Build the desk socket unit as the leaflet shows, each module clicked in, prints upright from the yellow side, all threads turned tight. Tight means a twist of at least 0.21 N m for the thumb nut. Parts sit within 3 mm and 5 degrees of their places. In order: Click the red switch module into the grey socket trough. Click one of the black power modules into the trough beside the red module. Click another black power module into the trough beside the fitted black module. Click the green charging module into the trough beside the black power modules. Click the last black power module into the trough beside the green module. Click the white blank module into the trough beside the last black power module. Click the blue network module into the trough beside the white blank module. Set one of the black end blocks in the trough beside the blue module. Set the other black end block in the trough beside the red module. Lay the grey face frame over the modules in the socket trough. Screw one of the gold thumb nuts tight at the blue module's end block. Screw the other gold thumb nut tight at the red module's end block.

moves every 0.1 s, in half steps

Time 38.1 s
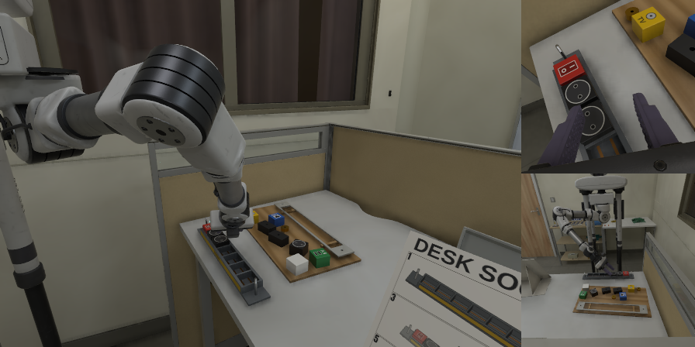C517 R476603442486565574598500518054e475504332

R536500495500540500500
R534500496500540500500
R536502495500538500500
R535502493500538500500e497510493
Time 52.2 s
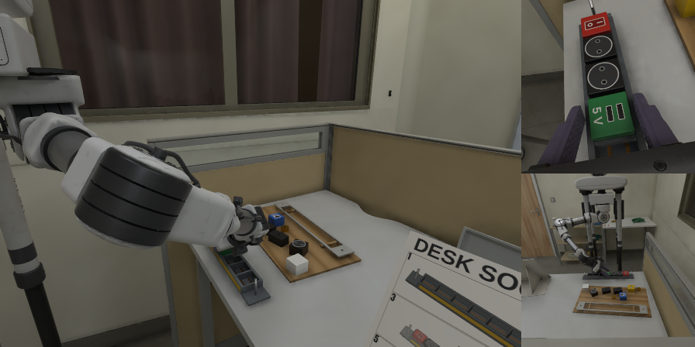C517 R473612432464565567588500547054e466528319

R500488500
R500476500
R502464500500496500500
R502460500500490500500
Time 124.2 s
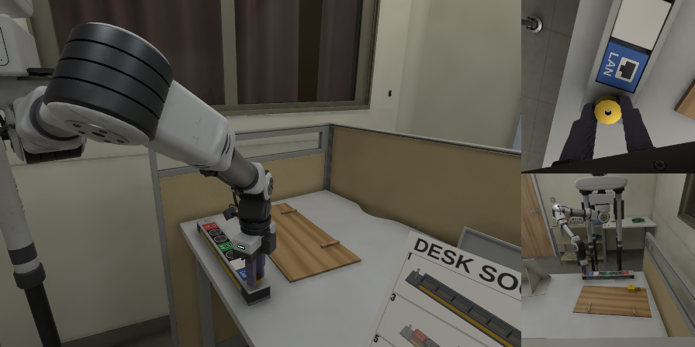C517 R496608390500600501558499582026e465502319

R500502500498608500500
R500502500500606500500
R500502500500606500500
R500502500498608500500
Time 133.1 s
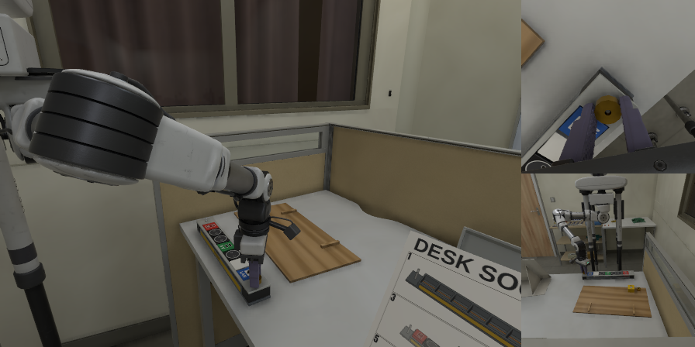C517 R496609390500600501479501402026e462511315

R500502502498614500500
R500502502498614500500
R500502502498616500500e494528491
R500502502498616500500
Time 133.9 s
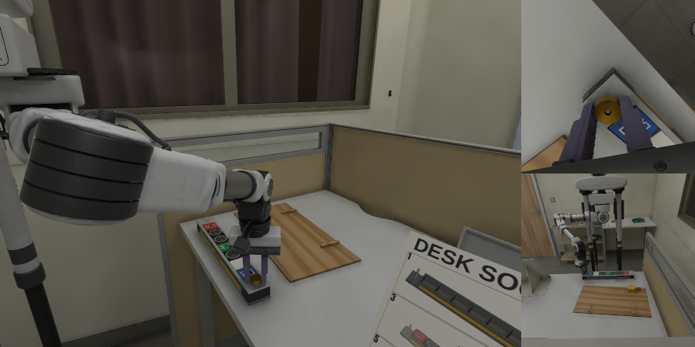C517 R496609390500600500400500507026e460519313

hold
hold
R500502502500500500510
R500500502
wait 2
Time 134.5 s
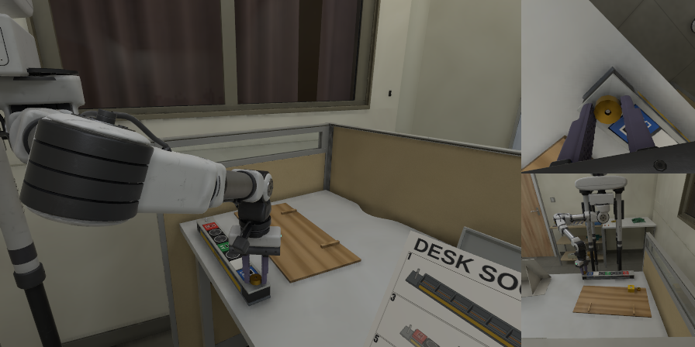C517 R496609390500600501400500508035e460519313

hold
hold
R500500500500492500500
R500500500500454500500
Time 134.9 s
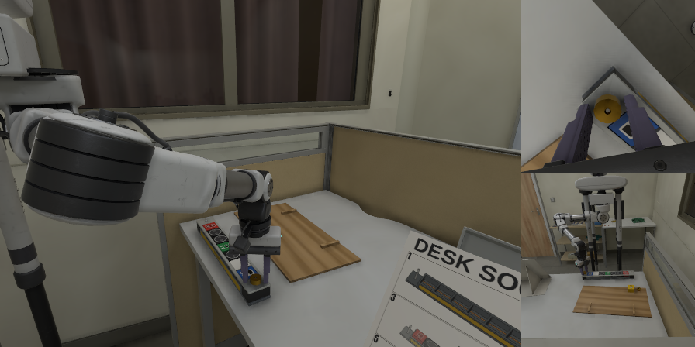C517 R496609390500600501400500503036e460519313

R500500500500412500500
R500500500500392500500
R500500500500388500500
R500500498500388500500
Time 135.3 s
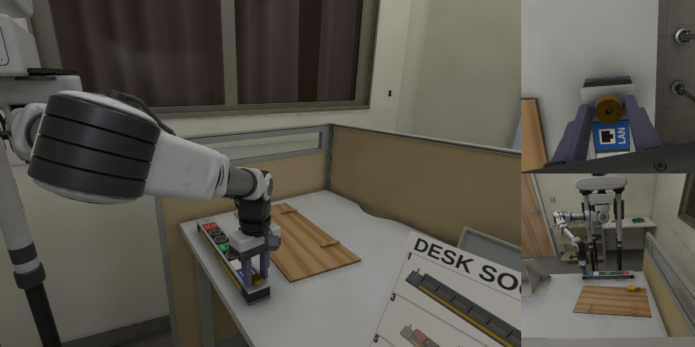C517 R496609390501600500427500432036e462515314

R500500500500388500500
R500500500500386500500
R500500500500386500500
R500500500502388502500
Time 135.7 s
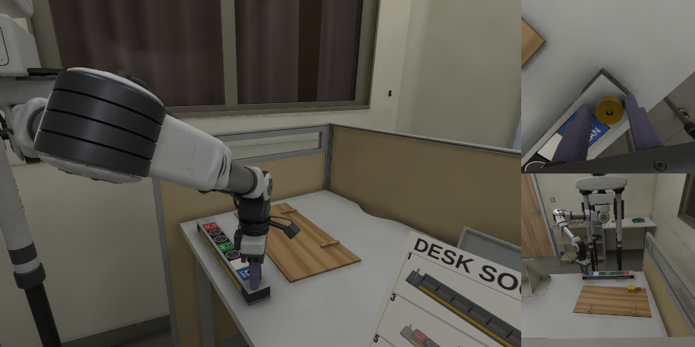C517 R496609390501600500500500400036e463510316

R500500500500388502500
R500500500500388500500
R500500500502386500500e500490502
R500500500502386500500
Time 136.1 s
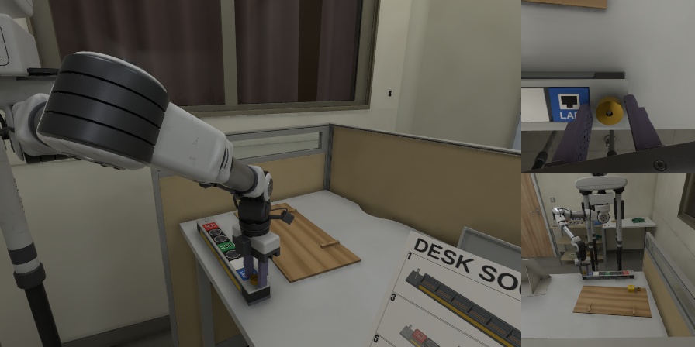C517 R496609390500600501574500432036e464507317

R500500500500388500500
R500500500500388500500
R500500500500386500500
R500500500500386500500
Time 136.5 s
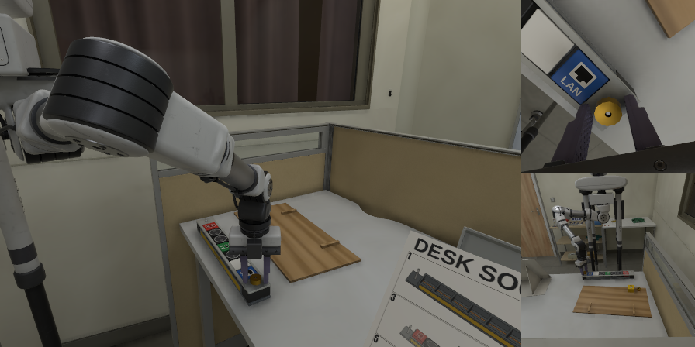C517 R496609390501600500600499498036e464505318

R500500500500388502500e503494504
R500500498500388502500
R500500498500388500500
R500500500500386500500
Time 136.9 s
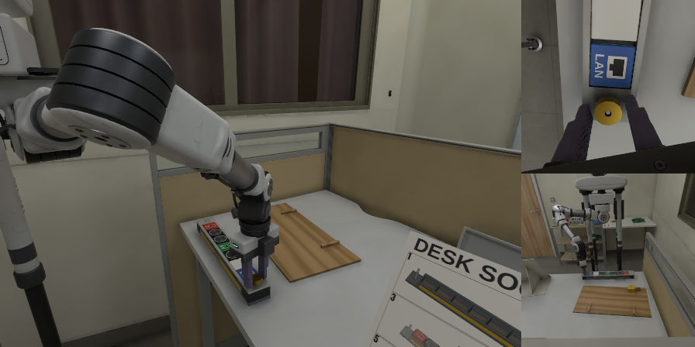C517 R496609390501600500562500578036e465503319

R500500500500386500500
R500500500500388502500
R500500500500388502500
R500500500502388500500
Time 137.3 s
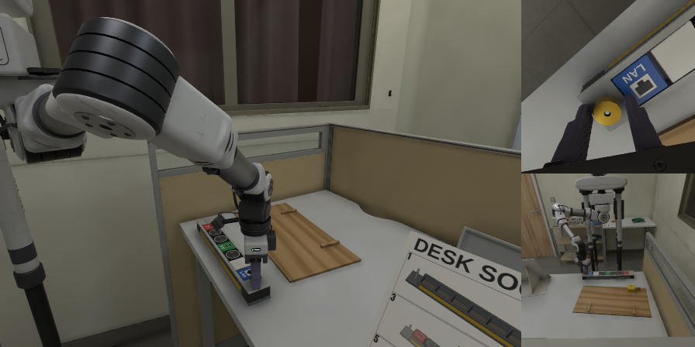C517 R496609390500600500485500599036e466500321

R500500500502388500500e498498498
R500500500500386500500
R500500500500394500500
R500500500500432500500
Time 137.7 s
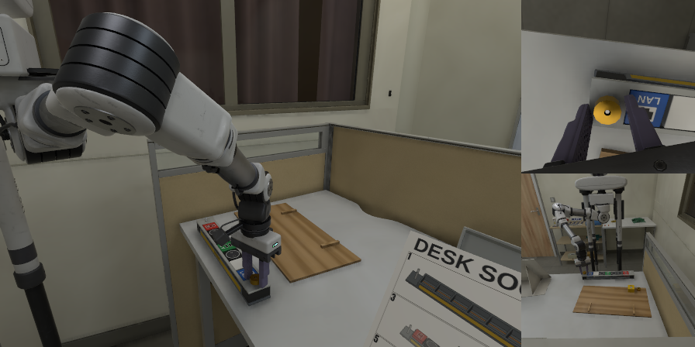C517 R496609390501600501420500561036e466499321

hold
hold
R500500500500500500464
hold
hold
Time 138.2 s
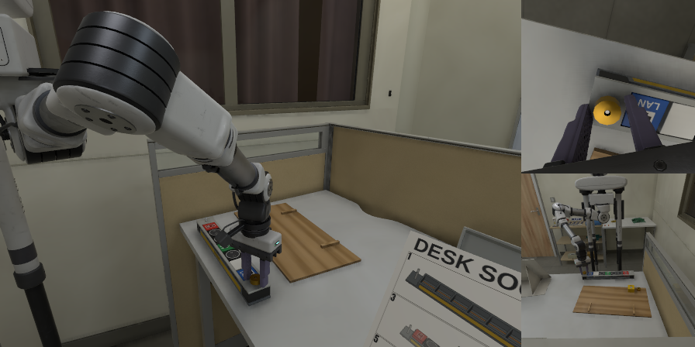C517 R496609390501600500418500557030e466499322

hold
hold
hold
R498500500500508500500
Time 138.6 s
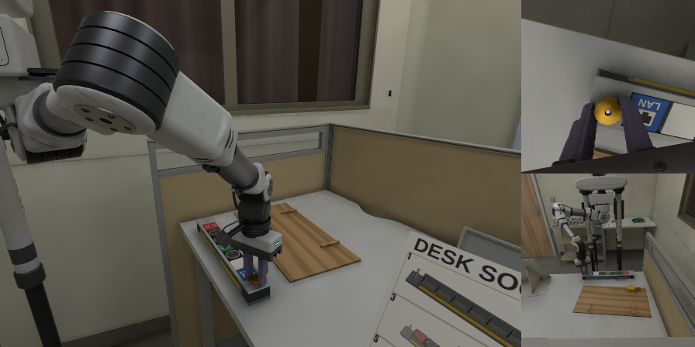C517 R496609390501600500418500557026e466499322

R498500500500546500500
R498500500500588500500
R498500500500610500500
R498500500500614500500
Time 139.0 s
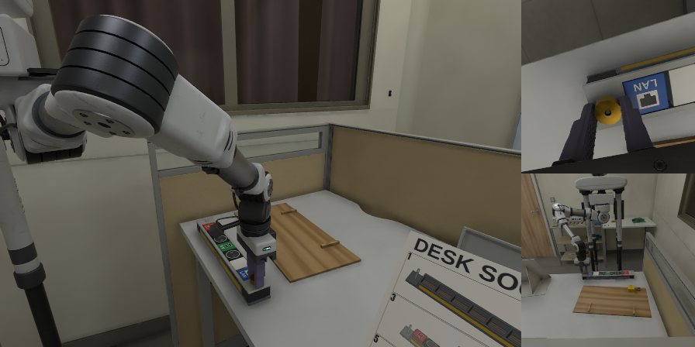C517 R496609390501600501466500594026e465500321

R498500500500614500500
R498500500500614500500
R498500502498614500500
R498500502498614500500
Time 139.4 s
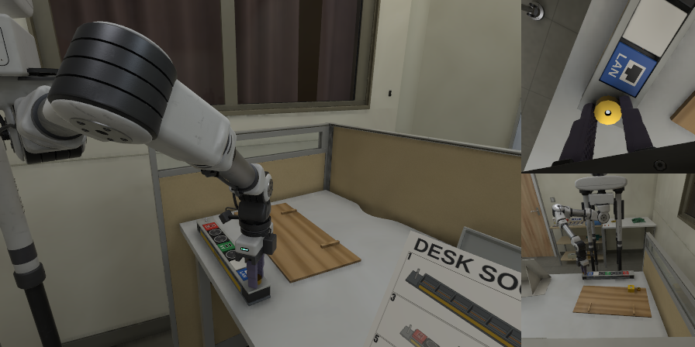C517 R496609390501600500546499589026e465501320

R498500502500614500500e497516493
R498500502500614500500
R498500502500614500500
R498500502500614500500
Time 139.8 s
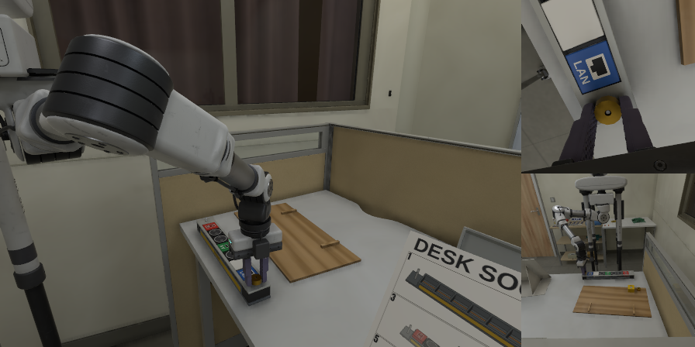C517 R496609390501600500596499527026e464504319

R498500502500614500500
R498500502500614500500
R500500502500614500500
R501500504500614500500
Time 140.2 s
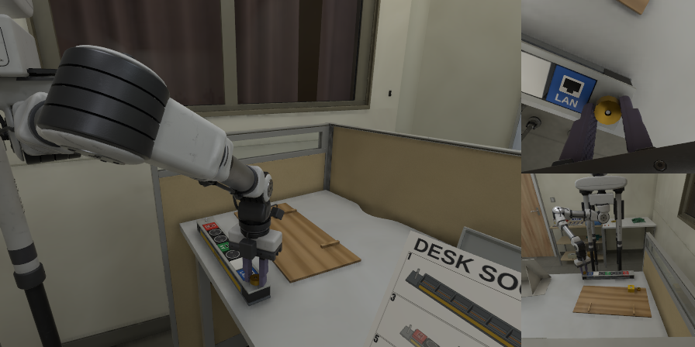C517 R496609390501600501585500448026e464506317

R501500504500616500500
R500500502500616500500
R500500502500614500500e497518494
R500500502498614500500
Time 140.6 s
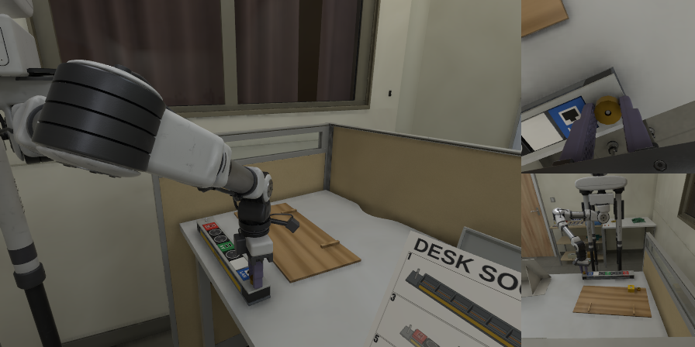C517 R496609390501600501519501402026e463509316

R500500502498614500500
R500500502500614500500
R500500502500614500500
R500500502498614500500e494526491
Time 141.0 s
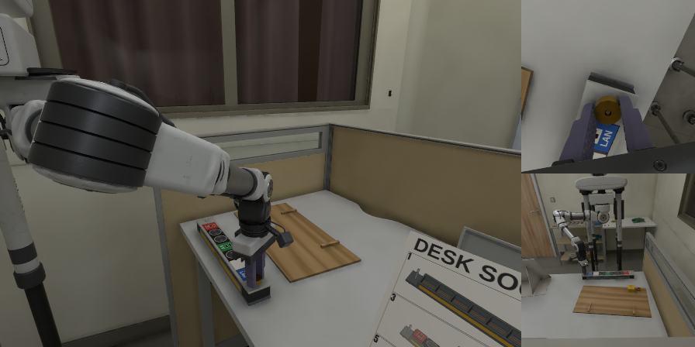C517 R496609390500600501441501419026e462512315

R500500502498612500500
R500500502498612500500
R500500502500614500500
R500500502500606500500
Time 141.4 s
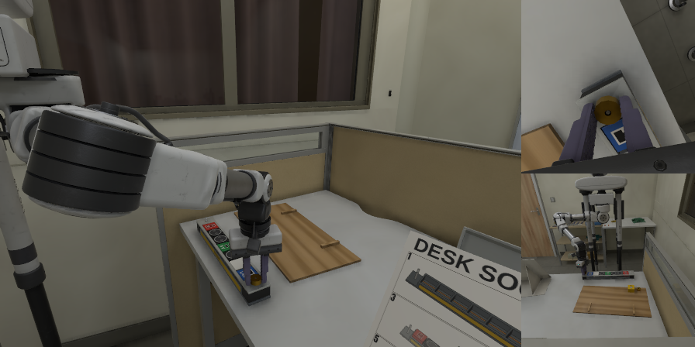C517 R496609390500600500401501488026e461517313

R500500502500566500500
R500500502500526500500
hold
hold
R500500502500498500510
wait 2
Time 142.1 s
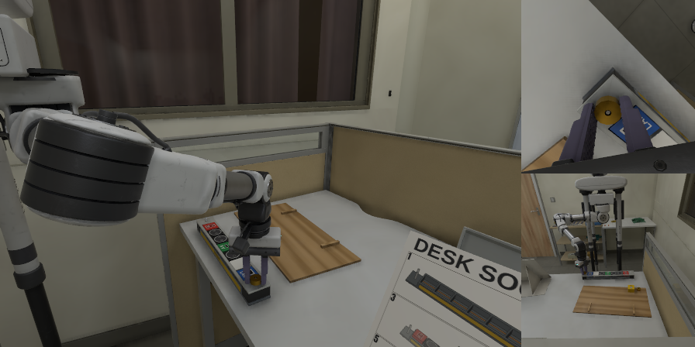C517 R496609390500600500400500508026e460519313

hold
hold
hold
R500498500500492500500
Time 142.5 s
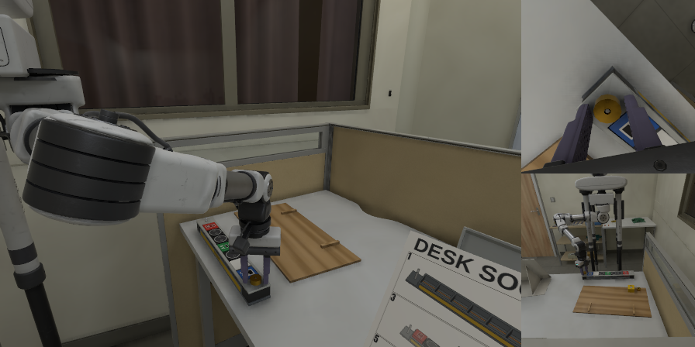C517 R496609390500600501400500508036e460519313

R500498500500458500500
R500500500500420500500
R500502498500400500500
R500500500500396500500
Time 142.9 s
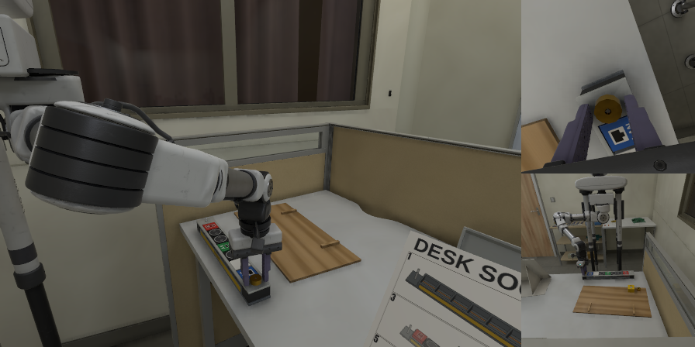C517 R496609390500600500408501461036e461516314

R500500500500396500500
R500500500500396500500
R500500500500396500500
R500498500500396500500
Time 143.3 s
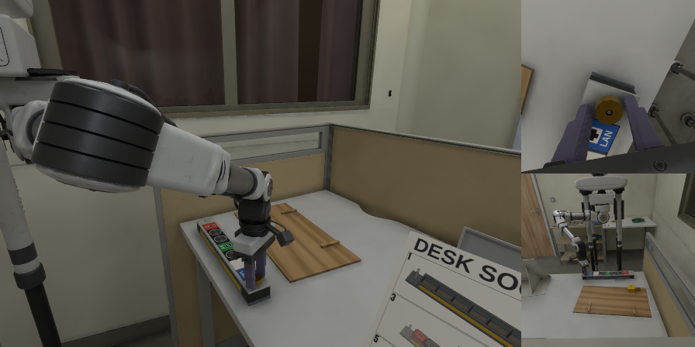C517 R496609390501600500460500408036e462512315

R500500500502394500500
R500500498500394502500
R500500500500396502500
R500500500500396500500
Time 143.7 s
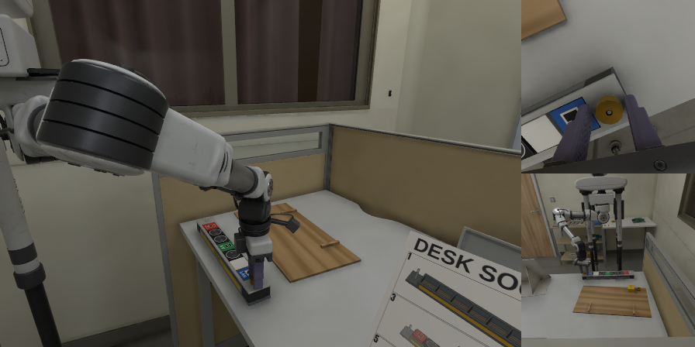C517 R496609390500600500535500406036e464508317

R500500500502396500500e500494502
R500500500502396500500
R500500500500396500500
R500500500500396500500
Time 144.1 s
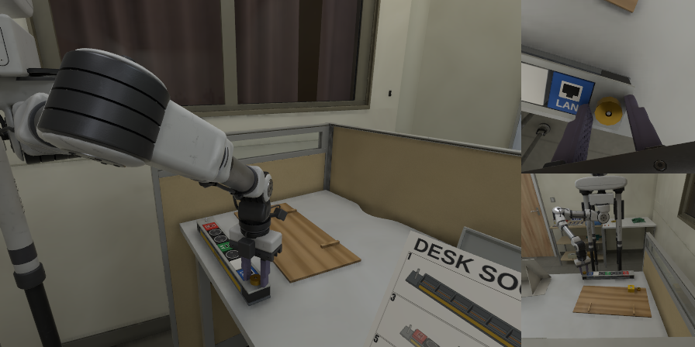C517 R496609390501600500590500456036e464506318

R500500500500396500500
R500500500500396500500
R500500500500396502500
R500500500500396502500
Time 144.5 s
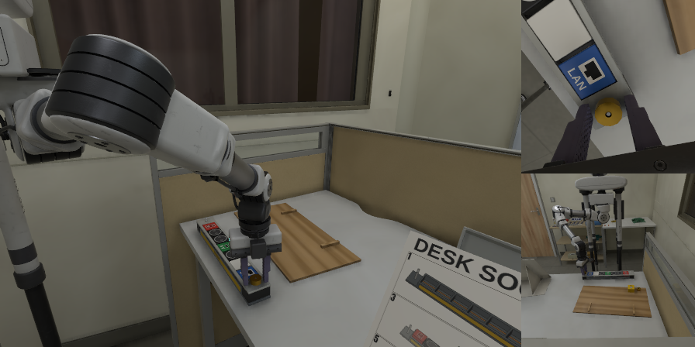C517 R496609390500600500595500530036e465504319

R500500498500396500500
R500500500502402500500
R500500500500436500500
R500500500500476500500
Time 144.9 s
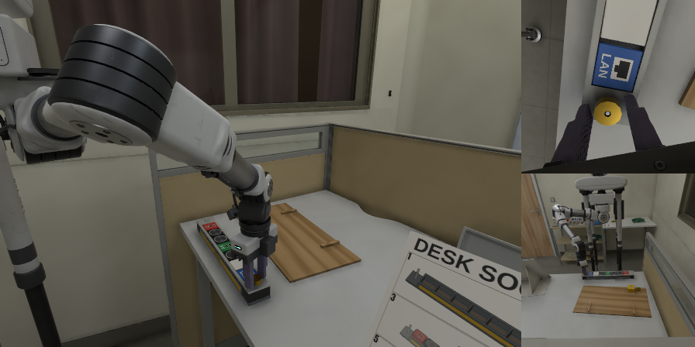C517 R496609390501600500558499581036e465502320

hold
R500500500500500500464
hold
hold
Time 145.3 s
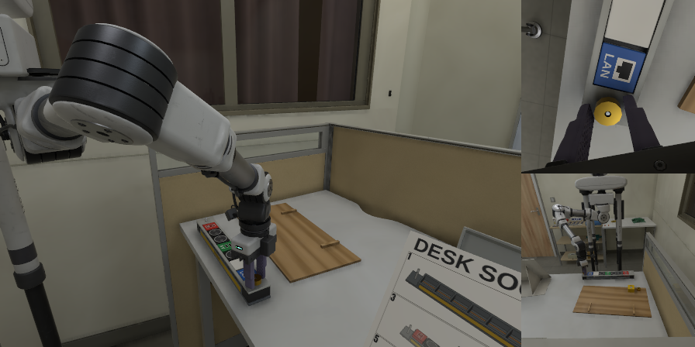C517 R496609390501600500556500583027e465502320

hold
R500500500500508500500
R500500500500542500500e497510493
R500500500500580500500
